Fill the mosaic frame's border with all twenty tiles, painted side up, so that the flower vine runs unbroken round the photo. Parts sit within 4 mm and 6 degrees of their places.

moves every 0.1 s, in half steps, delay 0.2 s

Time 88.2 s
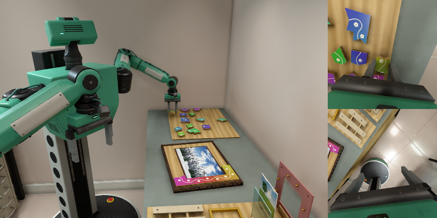C520 R449593402500600499440499420110e381578354 L516651635500600500400500501038e433556652

L541488381e582512505
L543494376500496500500e594516502
L543498374e601522499
L543498374498496501500e613530490
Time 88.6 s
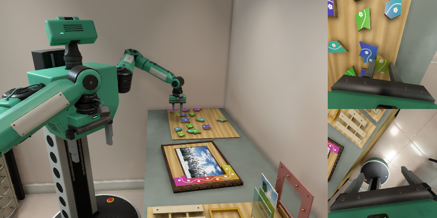C520 R449593402500600499440499420110e381577354 L524648612500600501400500499038e448558653

L544496373497496499500e615530484
L543498374499496498500e623534472
L543498374500496500500e626536465
L543500374500496500500e628540453
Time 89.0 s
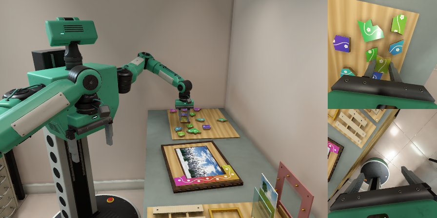C520 R449593402500600499440499420110e381578354 L533648585500600500400500496038e472564650

L545498375
L543498376499496498500
L543498374
L541498375499496498500
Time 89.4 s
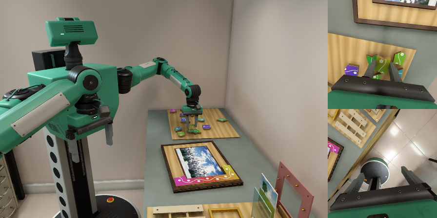C520 R449593402500600499440499420110e381578354 L543648559500600500400500493038e498572638

L543498374500496500500
L543498376500496500500e598524398
L543498374e588522394
L543496376499496498500e578518391
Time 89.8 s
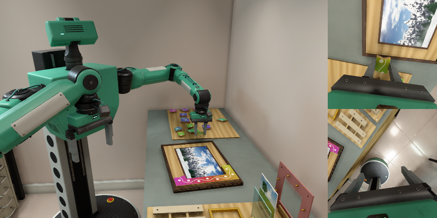C520 R449593402500600499440499420110e381578354 L552648533499600501400499490038e520579619

L541500375
L543500376499496498500
L542504376499496498500
L538510389
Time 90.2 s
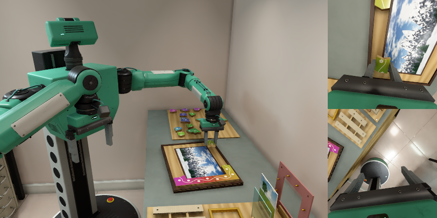C520 R449593402500600499440499420110e381578354 L561648507499600501401499488038e534583595

L533512404499498498500
L524516434
L513518460497498499500
L506512484
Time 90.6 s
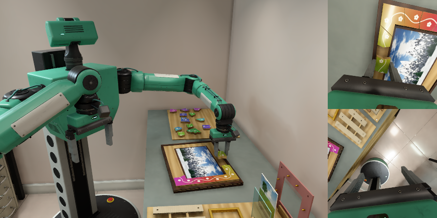C520 R449593402500600499440499420110e381578354 L568651486500600501401500486038e541587575

hold
hold
hold
hold
hold
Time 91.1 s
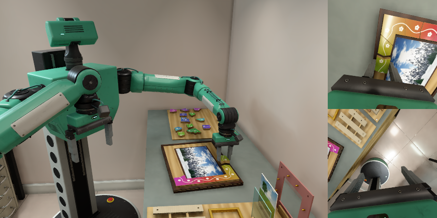C520 R449593402500600499440499420110e381578354 L569653484500600500401500486038e541588573

L497498503
hold
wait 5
L497506499
L497512499
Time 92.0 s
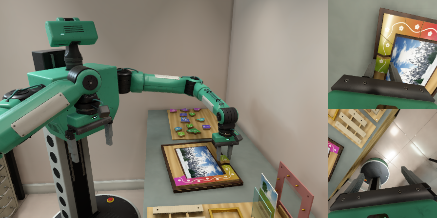C520 R449593402500600499440499420110e381578354 L569653484500600500401500486038e541588573

L499516498
L499516498
L499516498
L499514498e502500488
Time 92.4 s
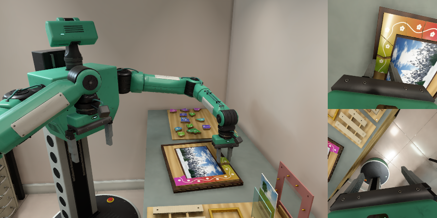C520 R449593402500600499440499420110e381578354 L569656484500600500401500486038e541589573

hold
hold
L498500501
hold
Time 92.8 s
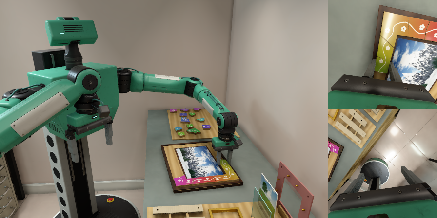C520 R449593402500600499440499420110e381577354 L569658483500600500401500486038e541589572

hold
L498500501500500500513
hold
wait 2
L498488501
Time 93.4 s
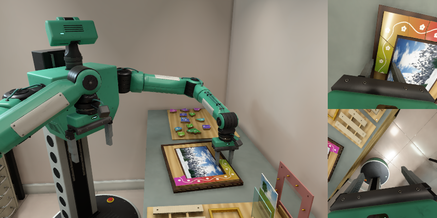C520 R449593402500600499440499420110e381577354 L569658483500600500401500486051e541589572

L498476501
L496464506
L490458517
L477460538
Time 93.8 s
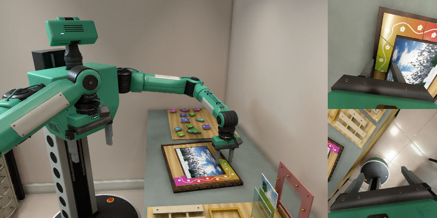C520 R449593402500600499440499420110e381577354 L568654484500600500401500486051e541588573

L463466563500502500500
L453476585
L445484601500502500500
L439490608
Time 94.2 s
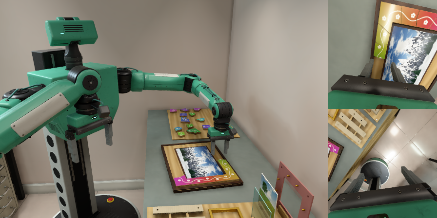C520 R449593402500600499440499420110e381577354 L562648495500600500401500486051e538585586

L436494611501502502500e450482603
L436498611501504502500e443478602
L436500611e434480601
L436500611e426480598
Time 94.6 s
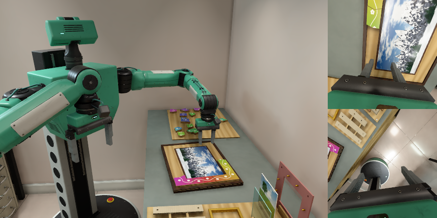C520 R449593402500600499440499420110e381577354 L550646518500600499401500488051e527581608

L436498611501502502500
L438502611
L438506611500504500500
L440510605
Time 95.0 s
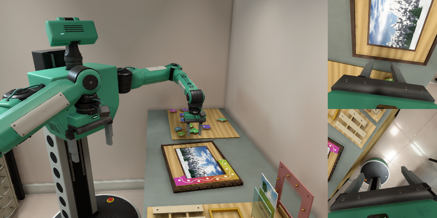C520 R449593402500600499440499420110e381578354 L537647541500600499401500490051e510576629

L446514594
L457520572503502501500
L470526547e458488524
L485524526
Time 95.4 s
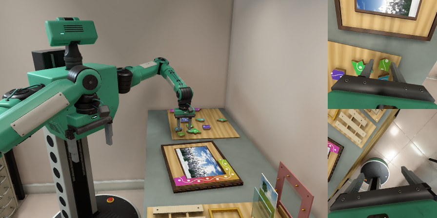C520 R449593402500600499440499420110e381578354 L526650561500600500400500491051e490569642

L494512511500500500500
hold
hold
hold
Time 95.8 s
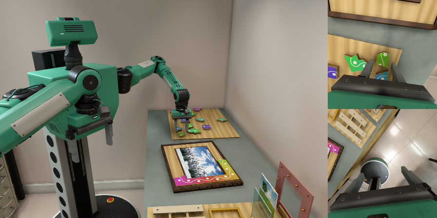C520 R449593402500600499440499420110e381578354 L525654564500600500400500492051e487568644

L497498499
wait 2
L497510499
L499520498
L499526498
L499522498
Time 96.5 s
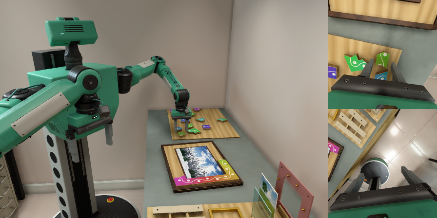C520 R449593402500600499440499420110e381578354 L525655564500600500400500492051e489568643

L498512501
hold
L498498501
L497498499500500500477
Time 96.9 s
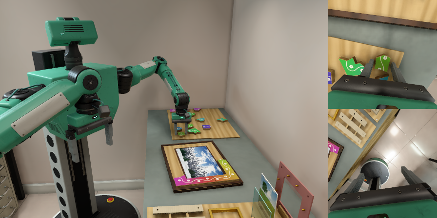C520 R449593402500600499440499420110e381578354 L525659564500600500400500492051e490569643

hold
hold
hold
hold
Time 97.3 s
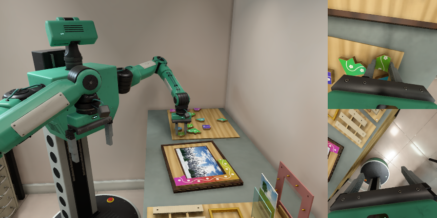C520 R449593402500600499440499420110e381578354 L525659563500600500400500492038e490569643

hold
L498482501
L500468500500498500500
L502460495500492500500
L505460487500484500500
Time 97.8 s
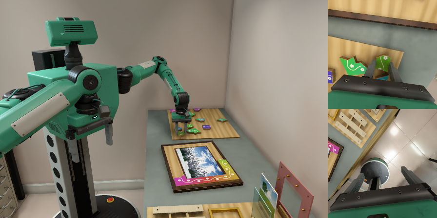C520 R449593402500600499440499420110e381578354 L525656564500600500400500491038e489568643

L513466475500468500500
L519474464500452500500
L526482454500438500500
L530488448500430500500
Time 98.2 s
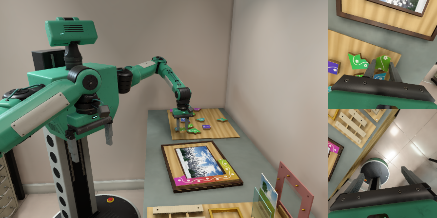C520 R449593402500600499440499420110e381578354 L528649559500600500405500470038e492570641

L531494446500426500500
L531496446499426498500
L531498446499426498500
L532498448500426500500
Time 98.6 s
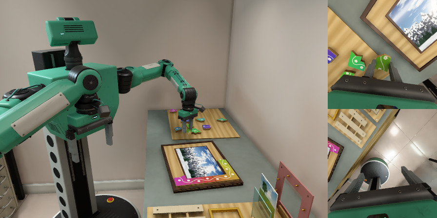C520 R449593402500600499440499420110e381578354 L534648548500600500432500427038e504574634

L532498448500426500500
L531498446502426499500e555516449
L531498446501426497500e550512449
L533498445499426498500e547508448
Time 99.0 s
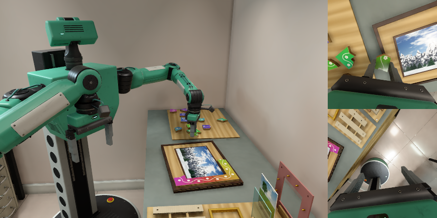C520 R449593402500600499440499420110e381578354 L541648537499600500478500402038e514578625

L532498448499426498500
L532498448500426500500
L532498448500426500500
L531498446499426498500
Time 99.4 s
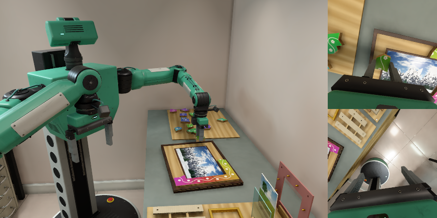C520 R449593402500600499440499420110e381578354 L548648525500600500531500405038e523580614

L531498446499426498500
L531498446499426498500
L530498448500426500500
L530500448500426500500
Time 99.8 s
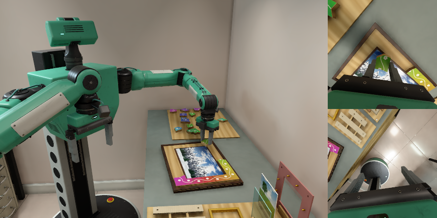C520 R449593402500600499440499420110e381578354 L555648514500600500575500434038e530583603

L532500448499426498500e527506441
L532504448499426498500e525504442
L529508451499432498500
L523512458499444498500
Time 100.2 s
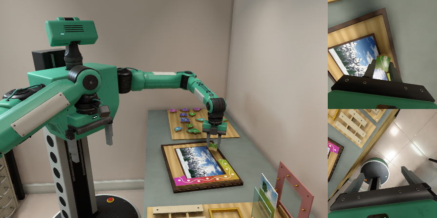C520 R449593402500600499440499420110e381577354 L562649503500600500598500481038e536584592

L516514465499462498500e505560459
L509516481500474500500e491594473
L504514498500486500500e488574488
L502504504e495530493
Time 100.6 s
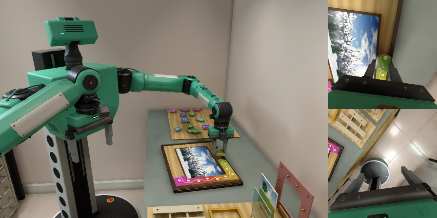C520 R449593402500600499440499420110e381577354 L566652495500600500599500512038e537595584

Le498510496
hold
hold
L498498501
